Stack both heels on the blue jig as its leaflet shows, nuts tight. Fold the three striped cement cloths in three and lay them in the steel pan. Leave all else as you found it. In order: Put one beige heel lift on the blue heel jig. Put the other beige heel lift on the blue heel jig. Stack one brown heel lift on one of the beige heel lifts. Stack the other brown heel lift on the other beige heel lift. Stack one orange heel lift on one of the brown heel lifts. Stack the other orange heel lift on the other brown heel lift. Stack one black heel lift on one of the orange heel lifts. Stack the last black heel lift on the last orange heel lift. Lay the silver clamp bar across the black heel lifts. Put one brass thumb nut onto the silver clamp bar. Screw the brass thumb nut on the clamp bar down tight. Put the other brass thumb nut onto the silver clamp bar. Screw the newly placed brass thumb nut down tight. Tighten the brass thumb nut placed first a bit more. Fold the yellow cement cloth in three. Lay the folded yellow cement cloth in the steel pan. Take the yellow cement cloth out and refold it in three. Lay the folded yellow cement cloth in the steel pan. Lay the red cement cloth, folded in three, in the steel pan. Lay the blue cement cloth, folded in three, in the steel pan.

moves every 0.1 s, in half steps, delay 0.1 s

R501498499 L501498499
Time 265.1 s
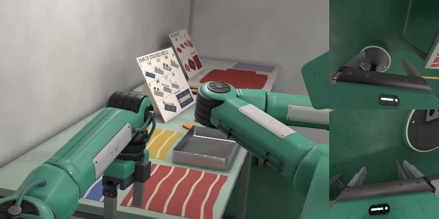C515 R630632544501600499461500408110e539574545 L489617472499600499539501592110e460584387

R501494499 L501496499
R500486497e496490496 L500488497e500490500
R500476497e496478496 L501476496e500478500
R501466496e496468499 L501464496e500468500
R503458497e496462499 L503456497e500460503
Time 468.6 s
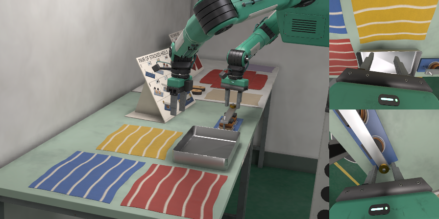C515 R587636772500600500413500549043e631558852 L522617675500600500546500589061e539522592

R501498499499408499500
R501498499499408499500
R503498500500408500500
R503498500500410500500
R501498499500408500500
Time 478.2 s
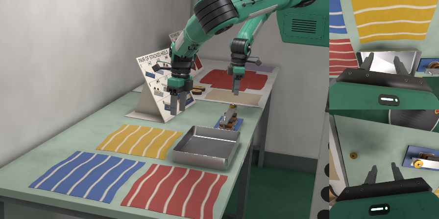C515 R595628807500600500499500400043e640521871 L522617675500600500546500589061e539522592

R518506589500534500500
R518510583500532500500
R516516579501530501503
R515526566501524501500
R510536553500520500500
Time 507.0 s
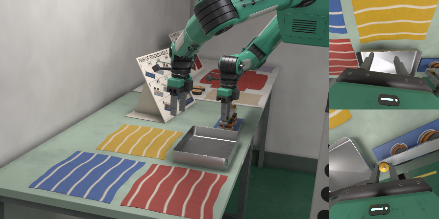C515 R573635720501600499557501582027e611583806 L522617674500600500546500589061e539522592

R500504508503606500500e513510493
R502504510504608498500
R503504511504604498500
R506504511504586498500
R506504511504562498500
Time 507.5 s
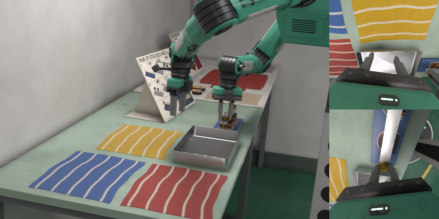C515 R572634720500600499600500499027e618588803 L522618674500600500546500589061e539522593

R506504511503534497500
hold
hold
R509506511504502498515
hold
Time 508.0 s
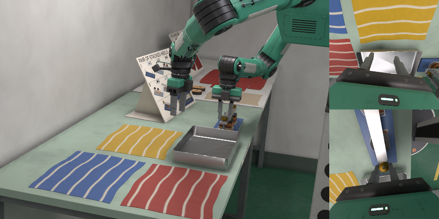C515 R572634720500600499595500470027e622591799 L522618674500600500546500589061e539522593

R507506510
hold
hold
hold
hold
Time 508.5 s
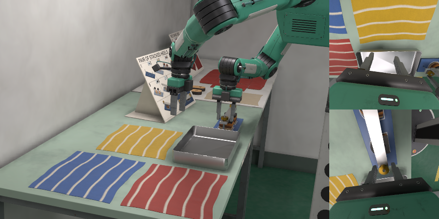C515 R573635721500600500595500469042e623591799 L522617675500600500547500589061e539522593

hold
hold
R501498501497478500500
R501498501497452500500
R501498501500426500500e450468530
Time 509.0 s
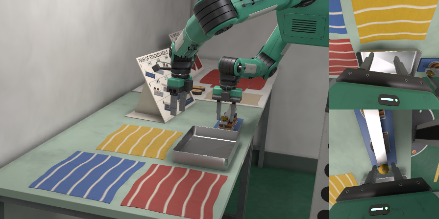C515 R573635721500600500597500475042e622591800 L522617674500600500546500589061e539522592

R501498501500406500500
R500498500500398500500
R500496500497396500500
R501496499497394500500
R501496501499394499500
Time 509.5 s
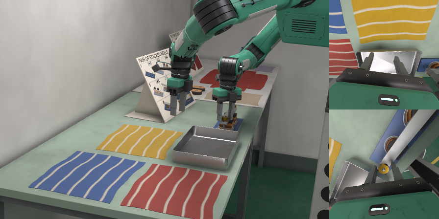C515 R572635721500600500583500556042e608581808 L522618674500600500546500589061e539522592

R501498501500394500500
R500498500499396501500
R501496499497394500500e446446507
R503496500499394499500
R501496501500394500500
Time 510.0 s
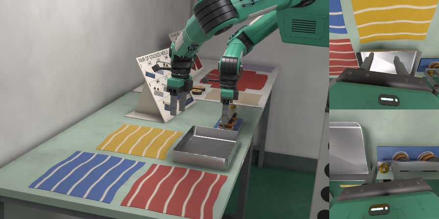C515 R573636721500600500499500600042e594568811 L522618674500600500546500589061e539522592

R501498499500396500500
R501498499497396500500
R503498500497396500500e457444493
R503496500500394500500
R500496500500394500500
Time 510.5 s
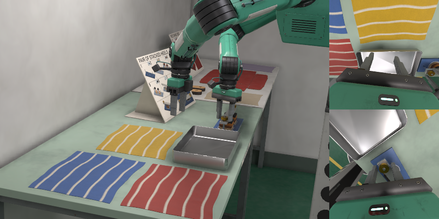C515 R573636721500600500412500547042e579551810 L522617674500600500546500589061e539522592

R501496499500396500500
R503498500500396500500
R503498500499396499500
R500498500497394500500e468446475
R501496499499394501500
